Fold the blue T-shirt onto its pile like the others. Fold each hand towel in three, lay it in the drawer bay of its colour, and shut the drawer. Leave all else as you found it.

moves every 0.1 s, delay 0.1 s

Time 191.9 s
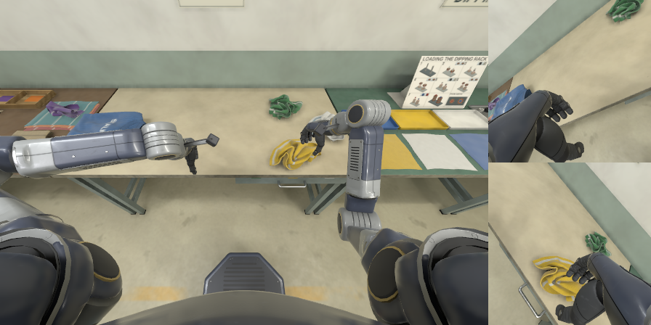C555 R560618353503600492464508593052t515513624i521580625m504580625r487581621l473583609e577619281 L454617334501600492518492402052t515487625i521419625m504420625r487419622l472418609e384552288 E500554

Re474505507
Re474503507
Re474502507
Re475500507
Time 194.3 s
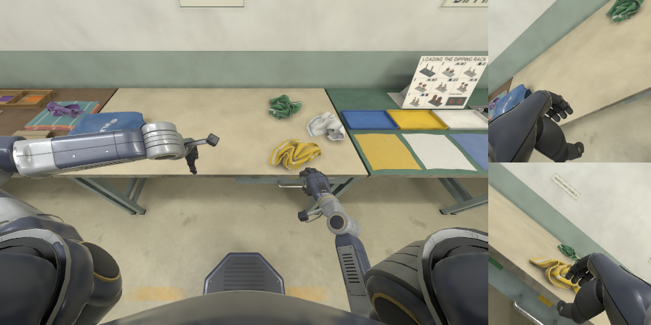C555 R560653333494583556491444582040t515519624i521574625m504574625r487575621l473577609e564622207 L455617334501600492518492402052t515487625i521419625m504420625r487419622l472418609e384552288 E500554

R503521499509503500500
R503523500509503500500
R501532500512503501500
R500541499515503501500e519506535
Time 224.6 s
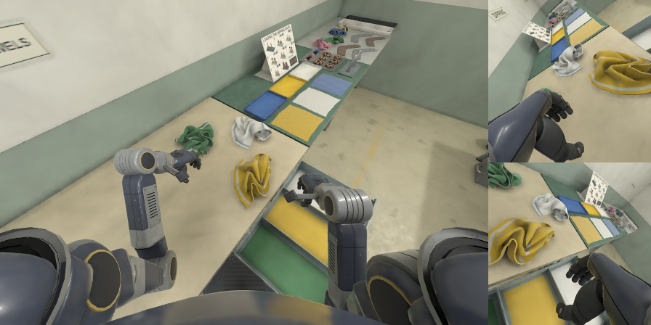C555 R549632310500600500509500600047t515516624i520578626m504577626r488578621l472581610e553631225 L449633333500600500457500410052t515487625i521419625m504420625r487419622l472418609e439633255 E500554

B505506491
hold
hold
R500500499
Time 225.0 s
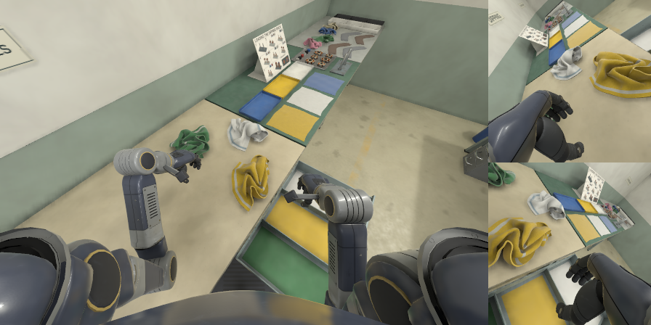C555 R549632310500600500509500600047t515516624i520578626m504577626r488578621l472581610e552631225 L449632333500600500457500410052t515487625i521419625m504420625r487419622l472418609e439633255 E500554

hold
hold
hold
hold
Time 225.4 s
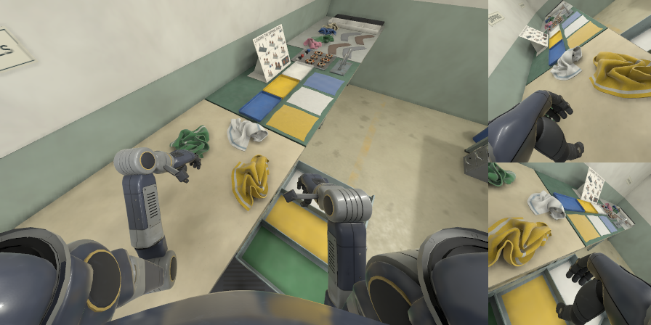C555 R548632310500600500509500600047t515516624i520578626m504577626r488578621l472581610e552631226 L448632333500600500457500410052t515487625i521419625m504420625r487419622l472418609e439633255 E500554

hold
R495500498500501500500t500504500i501496500m500497500r500497500l501496500 L504500502500504500500t500495500i500505500m500505500r500505500l500505500
R488500497500503500500t500505500i500497500m500498500 L508500505501508500500
R482500497500505500500t500503500i500497500m500497500l500499500 L513500508501512501500t500495500i500505500m500505500r500505500l500504500
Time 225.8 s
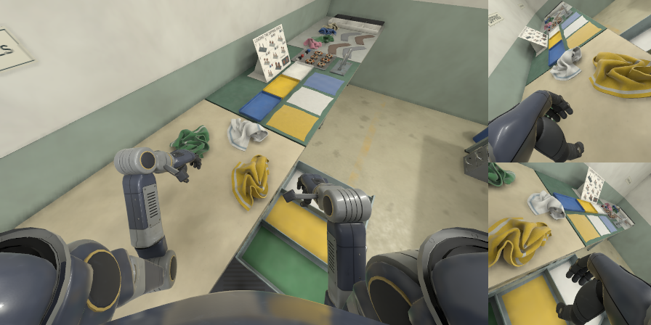C555 R547632310500600500509500600045t515517624i521577626m504577626r488577621l472580610e552631226 L449632334500600500455500411050t515486625i521421625m504421625r487421622l472419609e438633256 E500554

R477500497500507500500t500504500i500497500l500499500 L516500510501515501500i500502500m500501500r500502500l500502500
R476501497500507500500t500499500i500499500 L518501511501516500500t500492499i500504500m500502500
R476501497500507500500t500499500 L519501511501516500500t500497500i500502500m500501500
R477501498500507500500 L519502511501516501500t500501500i501500500
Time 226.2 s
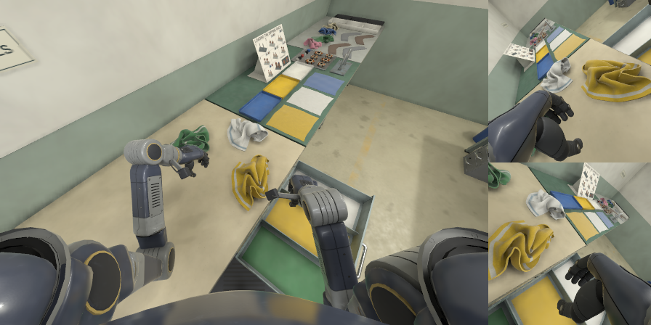C555 R538633309500600500519500598038t515521624i521573626m504574625r488575621l473577610e555632228 L456633338499600501437501422039t515480624i521426625m504426625r487425622l472423609e436631262 E500554

R477501498500507500500 L520503512502516501500i500499500
R478502499500507500500 L520503512502516500500
R480503500500507500500 L519503512501517500500
R481504501500507500500 L519503512501517500500
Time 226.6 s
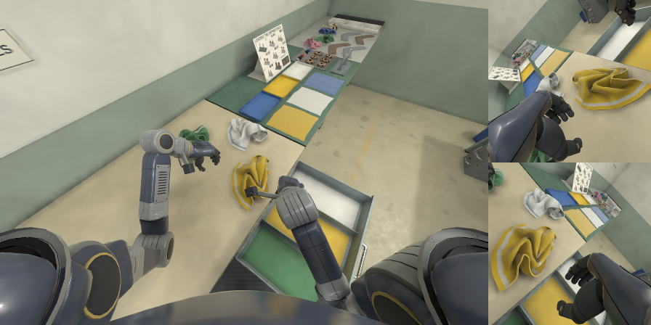C555 R528634309501600500529499596039t515520624i521574626m504574625r488575621l473577610e555633236 L464634344498600503420501440039t515480624i521426625m504426625r487425622l472423609e434629269 E500554

R482504502500506501500 L520504512501516500500
R483504503500506501500 L520505513501516500500
R483504503500507500500 L520506513502516501500
R483504505500507500500 L520507512502516501500
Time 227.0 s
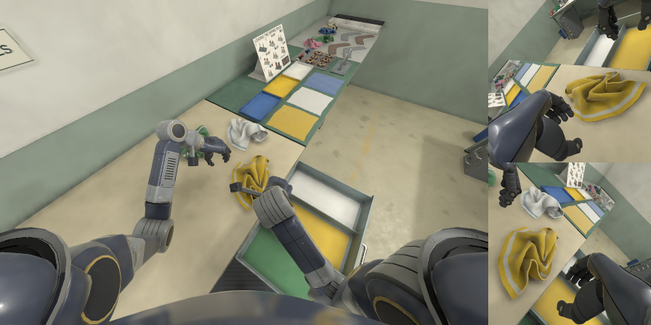C555 R520636310500600500539500592039t515520624i521574626m504574625r488575621l473577610e553634243 L473636350499600505407501463039t515481624i521426625m504426625r487425622l472423609e433625278 E500554

R484504506500507500500 L520508512501516500500
R485505506500507500500 L520508513501516500500
R485508507500507500500 L520509513502516500500
R485514509500507501500 L521513513502517500500
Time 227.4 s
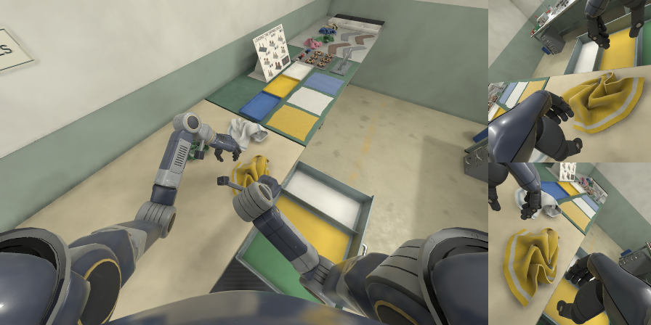C555 R512638313501600500549499587039t515519624i521574626m504574625r488575621l473577610e549633251 L482640356499600506401500487039t515481624i521426625m504426625r487425622l472423609e435620287 E500554

R486520510500508501500 L521518513501517500500
R487528510500508500500 L521523513501516500500
R487532509500508500500 L520525513501515500500
R490527506500506500500 L517521511501512499500
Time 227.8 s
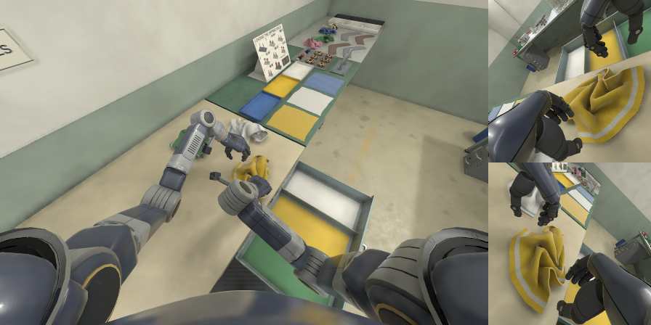C555 R506647317501600500559500580039t515519624i521574626m504574625r488575621l473577610e546633256 L491648362501600508401500513039t515481624i521426625m504426625r487425622l472423609e439613296 E500554

R494519503501504501500 L512515508501509499500
R498510501501502501500 L506508503501505500500
R500503499500501500500
hold
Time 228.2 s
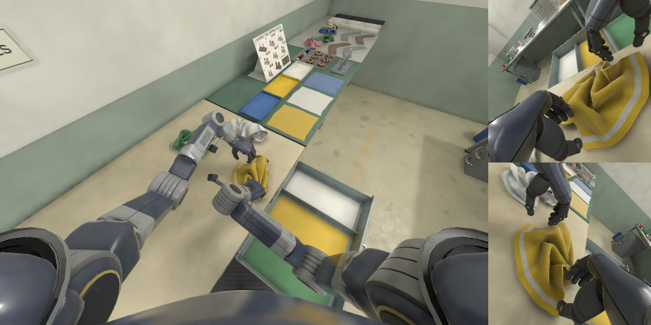C555 R503656319500600500565500576039t515519624i521574626m504574625r488575621l473577610e545633256 L497656366503600508404500527039t515481624i521426625m504426625r487425622l472423609e444607302 E500554

hold
hold
hold
R501502499 L501503499
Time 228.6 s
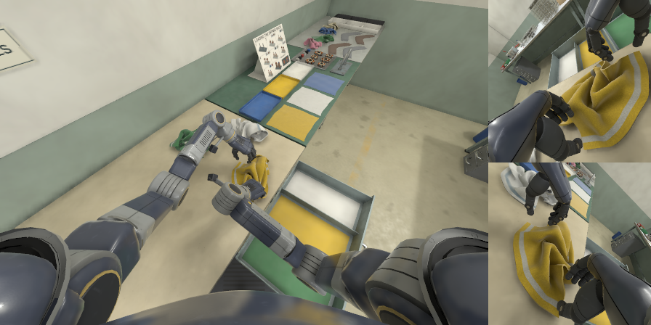C555 R503656320500600500565500576039t515519624i521574626m504574625r488575621l473577610e545633256 L497656366503600509404500527039t515481624i521426625m504426625r487425622l472423609e444607302 E500554

R501506499 L501507499
R502511500 L501512499
R503515500 L501515500
R503517499 L501516501
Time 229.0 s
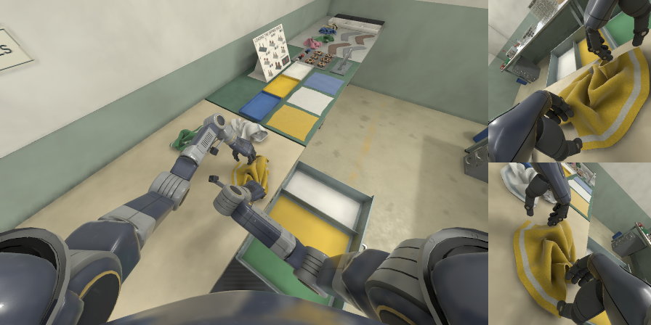C555 R503660320500600500565500576039t515519624i521574626m504574625r488575621l473577610e546633255 L497660366503600509404500527039t515481624i521426625m504426625r487425622l472423609e445607302 E500554

R502515499500499501500 L501515501
R502512500 L501512500
R501509500500500500500 L501508499
R500504499 L500504499
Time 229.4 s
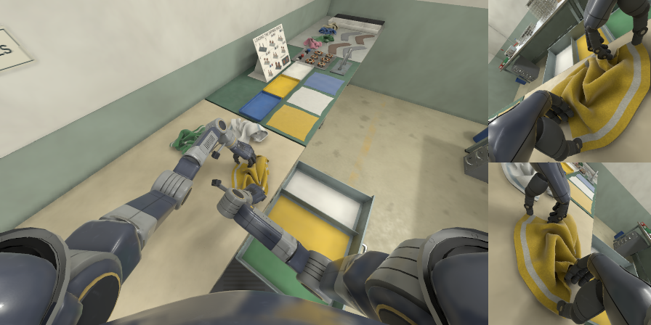C555 R504666320500600500565500576039t515519624i521574626m504574625r488575621l473577610e547633253 L497666367503600508404500527039t515481624i521426625m504426625r487425622l472423609e447607303 E500554

hold
hold
hold
R500501499i500501500
R500502499 L500501499
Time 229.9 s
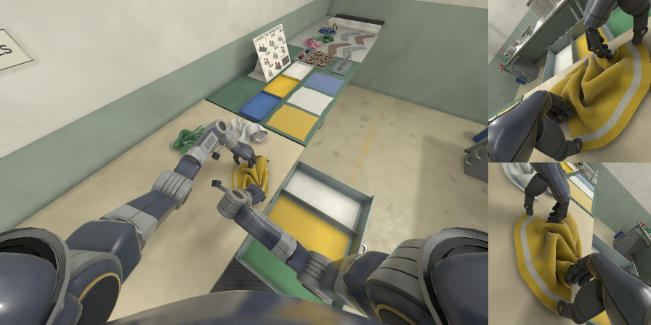C555 R504667320500600500565500576039t515519624i521574626m504574625r488575621l473577610e547633252 L497667367503600509404500527039t515481624i521426625m504426625r487425622l472423609e447607303 E500554

R500502499 L500503499
R500503499 L500503499
R500503499 L500502499
R500503500i501500499 L500502499
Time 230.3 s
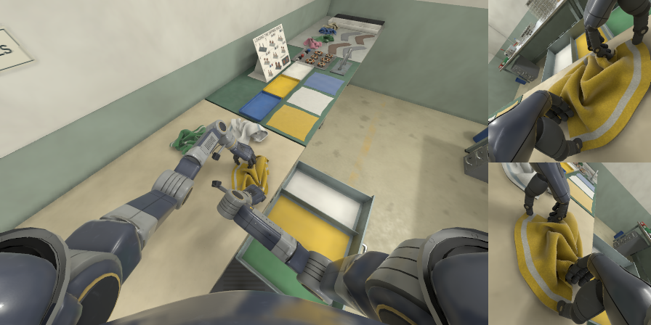C555 R504668320500600500565500576040t515520624i521574626m504574625r488575621l473577610e548633252 L497668367503600509404500527039t515481624i521426625m504426625r487425622l472423609e447606303 E500554

L500502499
L500502499
hold
Ri500500501m501501500
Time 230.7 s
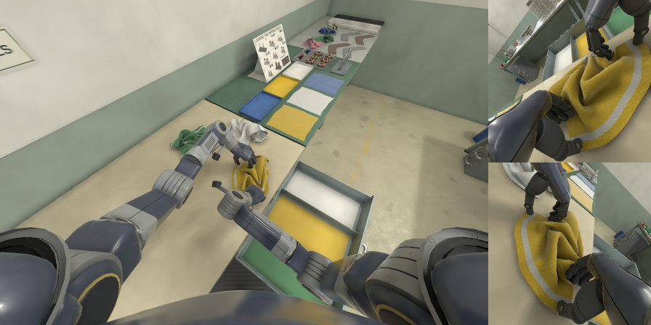C555 R504669320500600500565500576040t515519624i522574625m504574625r488575621l473577610e548633253 L498669368503600509404501527039t515481624i521426625m504426625r487425622l472423609e448606303 E500554

hold
R501501499t500508501i499494501m500495500r500492500l500493500 L500502498t500495500i500505500m500505500r500508500l500505500
R501502500t500510500i499490500r500490500l500490500 L501502498r500510500
R501502501t500505500i500494500m500495500r500496500l500496500 L501503498t500495500i500505500m500505500r500505500l500505500
R502502501t500506500i500495500m500494500r500496500l500497500 L501503498t500495500i500505500m500505500r500503500l500505500
Rt500504499i500498499m500499499r500495500l500495500 Li500505500l500505500
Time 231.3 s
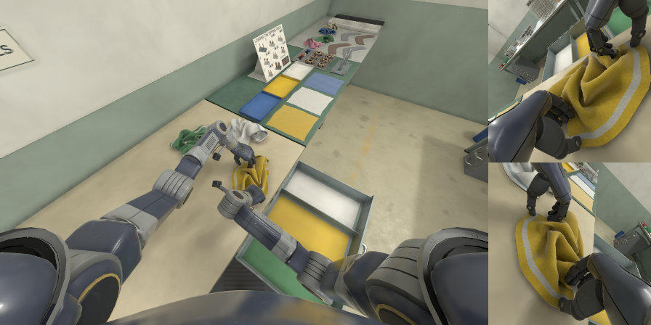C555 R504669321499600500565500576027t515525625i521566626m504569625r488567621l473569610e548633253 L498669368503600509404501527031t515476624i521430625m504431625r487433622l472428609e448606304 E500554

Rt501511497i500494498m500498499r500494500l500494500 Lt500495500i500505500m500503500r500502500
Rt502517495i500491497m500496498r500495500l500495500 Lt500494498i500504499r500505500l500505500
R501502500t502515496i500492498 Lt501487497i500507498m500504499r500505500l500505500
Lt501484495i500509497m500505498r500504500l500504500
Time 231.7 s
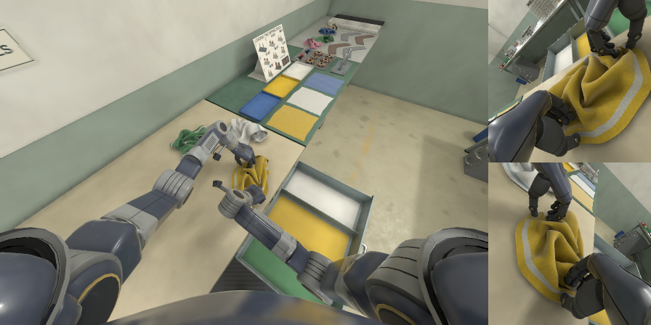C555 R504669321500600500565500576012t515536622i521560624m504565624r488561621l472563610e548633253 L498669368503600509404501527021t515471624i521435625m504435625r487436622l472434609e448606303 E500554

Rl500499500
Rt501504499i500496500m500499501r500499500 L500502498500500500500t501494499i500504500m500502500r500502500l500502500
Rt500501500i500497500m500500501l500499500 Lt501500500i500501500
Rt500504499i499495499m500498500r500498500l500498500 Lt501496499i500504500m500502500r500502500l500502500
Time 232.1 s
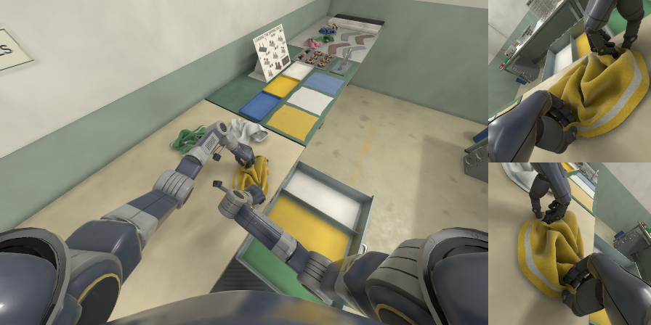C555 R504669321500600500565500576008t516538622i521559625m504563625r488559621l472561610e548633252 L498669367503600509404501527004t515460622i521441624m504440624r487441622l472439609e448606303 E500554

R501502499t501509497i499493498m500496499r500498500 L501502498t501493498i500505499m500503500r500502500l500502500
R501502500t501510497 L502503498t501492498
R502502500i500493498l500499500 Lt501491497i500505498m500503499r500502500l500502500
R502503500r500499500 L501503498i500505499m500503499r500502500l501502500
R502503500t501510497i500492498l500499500 Lt502491497r500502500
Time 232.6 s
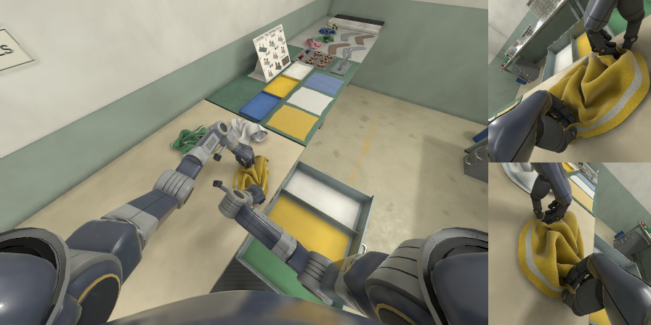C555 R505669321500600500565500576006t515539622i521558625m504561624r488557621l472559610e548633253 L499669367503600509404501527002t515459622i521443624m504442624r487443622l472441609e448606304 E500554

Rr500499500 Li499505499
Rt501511496m500497499r500499500l500499500 Li499505499r500501500l500501500
Ri499492497m500496499r500498500l500499500 Li500506498m500503499r500501500
Lt502490496i500506498l500501500
Lr500501500l500501500
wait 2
R501496498500504500500l500499500 L500497498499499501500
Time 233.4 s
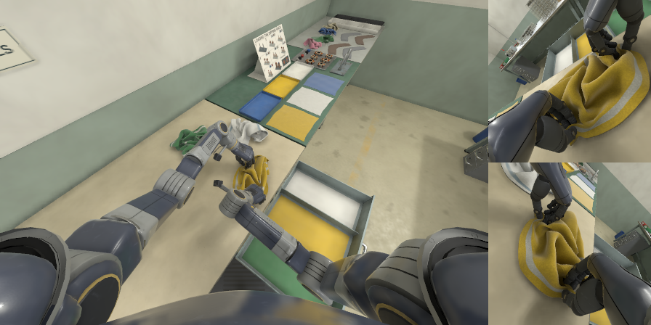C555 R505669322499600500565500576006t515539622i521558625m504560625r488555622l472558610e548633253 L499669368503600509404501527001t514459622i521444624m504444624r487446622l473444609e449606304 E500554

R500488498500508500500 L500490499498499501500
R499478498500512499500 L499480499497498501500
R499471496500514499500 L498472499496498501500
R499475497500512500500 L498476498496498501500
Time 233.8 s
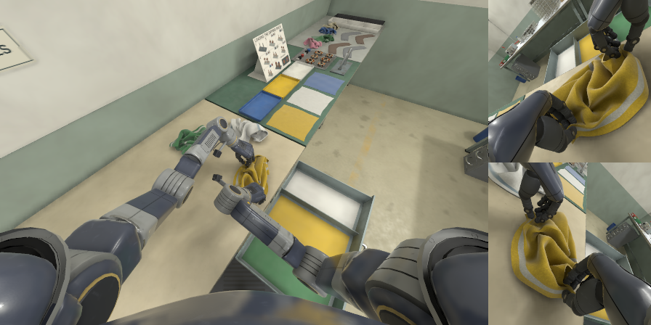C555 R505663320500600500575500566005t515539622i521558625m504560624r488555622l472557610e545633255 L498663367502600505403500525000t515459622i521444624m504444624r487446622l473444609e448606303 E500554

R500482499500508500500e487497508 L498482498
R501486500500507500500e481498496 L498486498498499501500
R500487499500507500500e474498488 L498487498498499501500
R501485497499505500500e473497485 L498484498498497501500
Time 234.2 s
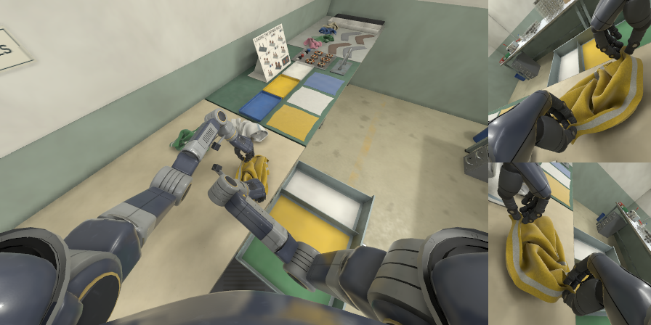C555 R505655320500600500583500555005t514539622i521558625m504560624r488555622l472557610e539632258 L498655366500600501403500523000t515459622i521444624m504444624r487446622l473444609e447604304 E500554

R503478496498499500500e478496486 L496478498499491502500
R505472496499495501500e481496488 L493472497500486502500
R508470496499494502500e483496489 L489470497500484502500
R509469496499493502500e482495490 L486469496500484503500t502490497
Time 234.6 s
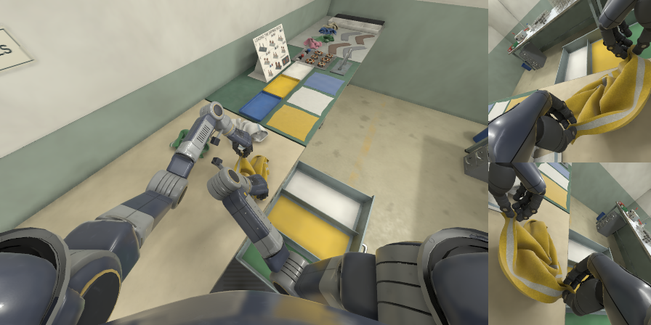C555 R506644319498600498582502557005t514539622i521558625m504560624r488555622l472557610e529630252 L495645366498600500400498507000t514459622i521444624m504444624r487446622l473444609e444606303 E500554

R509470496499493501500e481494492 L485469495500484503500
R509471495499493501500e481493495 L484470493499484502500m501503499
R510471495498493502500e479491496 L483469493499483502500t503490496i499507498r500501500l500501500
R510471495498493502500t502512496e477489498 L485470491500483503500
